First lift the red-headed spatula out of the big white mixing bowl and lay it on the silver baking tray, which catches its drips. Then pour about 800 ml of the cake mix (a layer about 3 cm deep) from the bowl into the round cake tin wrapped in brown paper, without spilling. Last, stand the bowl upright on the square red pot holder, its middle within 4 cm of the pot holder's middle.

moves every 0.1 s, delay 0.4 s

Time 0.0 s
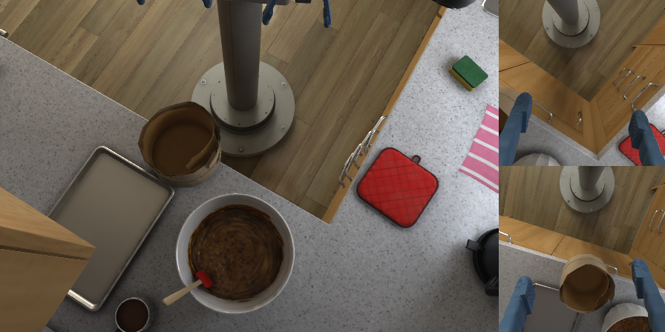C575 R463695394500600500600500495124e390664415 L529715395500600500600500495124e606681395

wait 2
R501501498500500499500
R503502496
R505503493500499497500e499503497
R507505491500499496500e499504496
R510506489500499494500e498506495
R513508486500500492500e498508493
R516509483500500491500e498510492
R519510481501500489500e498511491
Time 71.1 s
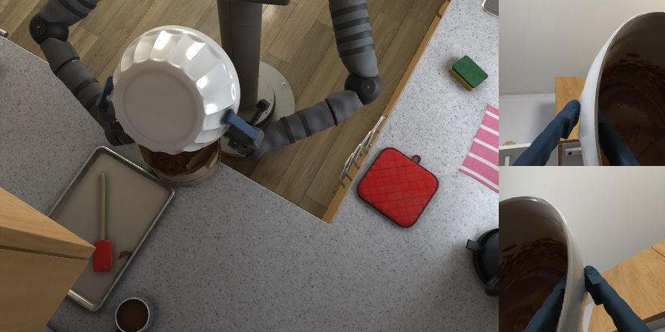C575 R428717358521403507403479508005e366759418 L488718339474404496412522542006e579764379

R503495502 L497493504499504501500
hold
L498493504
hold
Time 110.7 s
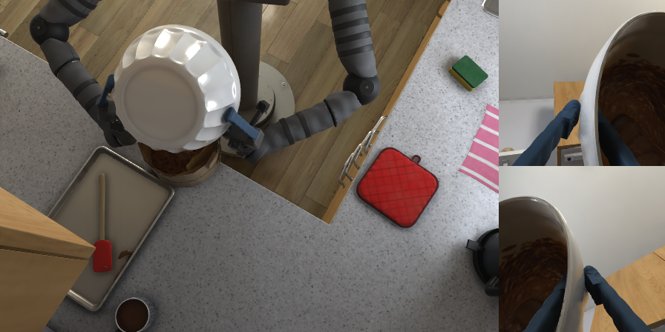C575 R428718359523403511403478509005e366759417 L488718341475403500412523541006e578765379

R504497505 L499494507497503501500e497497497
R504496504495499503500 L499494507497503500500e497498498
R504496505495499503500 L498494507497503500500e497498498
R504496505494499503500 L499495507496503501500e496498498
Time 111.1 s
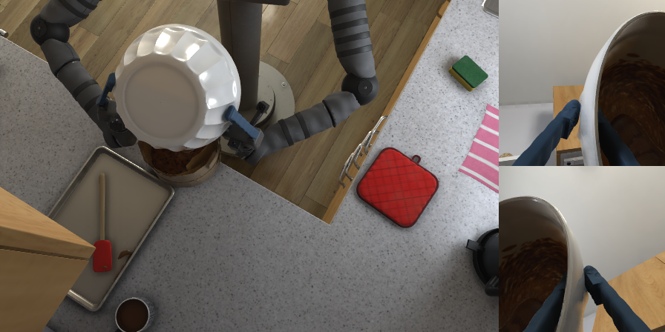C575 R428718360524404514403477509005e366759417 L489718342476403503411523540006e577765379

R504497505 L498495507e496498498
R503497505495499503500 L498495507497503501500e496498498
R504497505495499503500 L498495508497503500500e497498498
R504497505494499503500 L498495508497503500500e496498498
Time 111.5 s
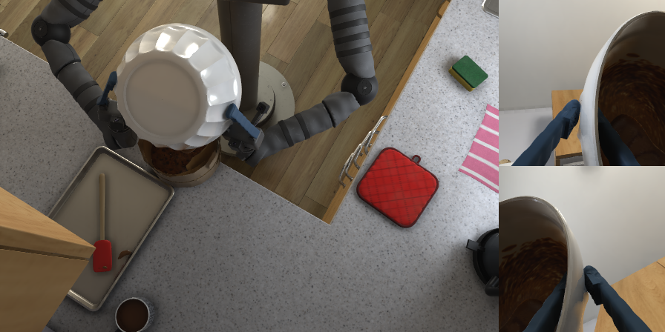C575 R429718362524405518403477510005e367759416 L489719343476403506411524539006e577765379

R504497504 L498495507497503500500e496498498
R504497505495499503500 L498495507497504501500e496498498
R504497505495499503500 L498495507497504501500e496498498
R504497505495499503500 L498495507497504501500e496498498
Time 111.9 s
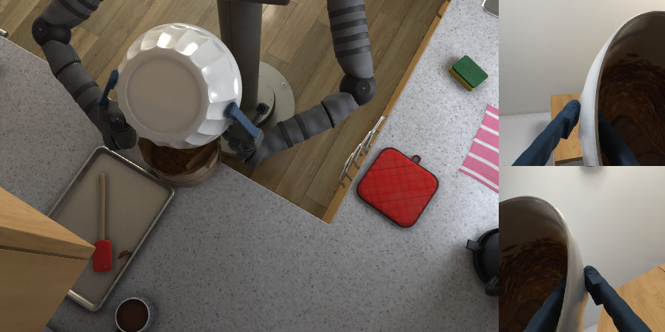C575 R429719363525406521403476511005e367759416 L489719345477403510411525538006e576766378

R503497505495499503500 L498495507497503500500e497497498
R503497504 L498495507497503500500e497497498
R503496503496499503500 L498495506e498497498
R503496503 Le498497498
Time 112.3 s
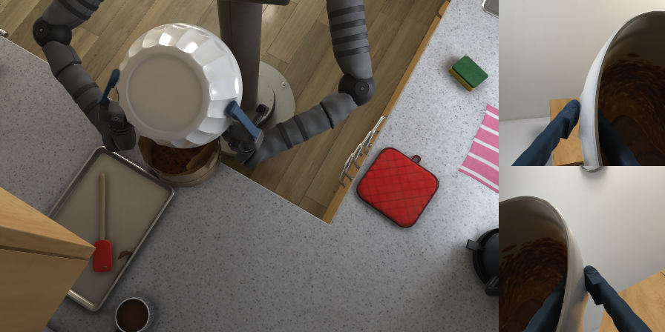C575 R430720364526407524404476512005e367760416 L490720346478403513411525538006e575766378

L498494505
hold
hold
hold
